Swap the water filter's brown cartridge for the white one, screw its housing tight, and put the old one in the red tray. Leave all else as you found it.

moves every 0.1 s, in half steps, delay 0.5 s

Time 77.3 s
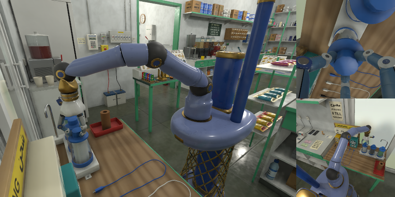C521 R424589386500600500595500533036t500474646i523513646m477513646e504513393

hold
hold
hold
R500494502
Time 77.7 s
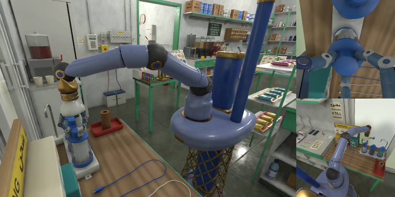C521 R424589386500600500598500519037t500474646i524514646m477513646e504514391

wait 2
R502494500500498500500t500509497i488493495m512493495
R502494500500496500500t500499500i500499500m501500500
R500494500500492500500i501500500m499501500
R500496502500482500500t500499500i501501500m499501500
R502498502500456500500t500499500i501501500m499501500
R502500500500432500500t500498500i502501500m499501500
R500500500500410500500t500494500i504502500m496503500
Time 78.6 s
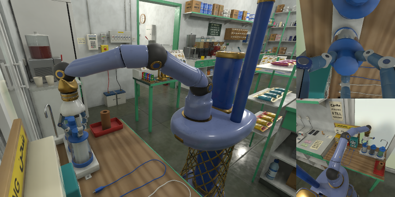C521 R424589386500600500598500521038t500474646i524514646m476513646e504513392

R500500500500398500500t500494500
R500500500498394500500t500496500
R500500500498394500500m499501500
R500500500500394500500i501500500
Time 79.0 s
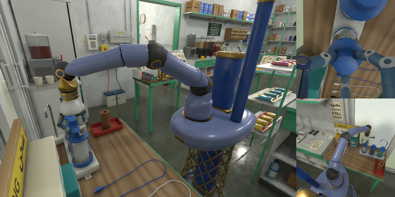C521 R424589386500600500590500544043t500471646i525515647m473515647e504512393

R502498500500392500500
R500498500498394500500
R500500500498394498500
R500500502500392500500
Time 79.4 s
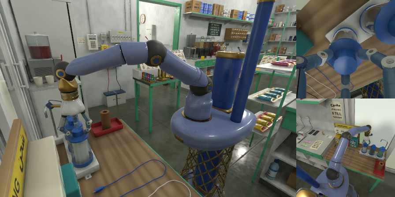C521 R424589386500600500535500594052t500465646i529517647m470517647e503510397

R500500500500394500500
R502498500500394500500
R500500500498392500500
R500500500498392498500
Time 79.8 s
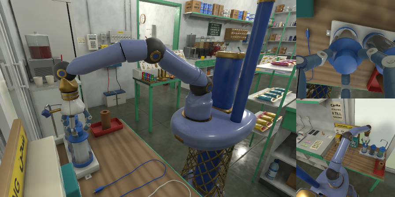C521 R424589386500600500456500590053t500465646i530517647m470517647e502509401

R500500500500392498500
R500500500500394500500
R500498500498394500500
R500498500498394500500
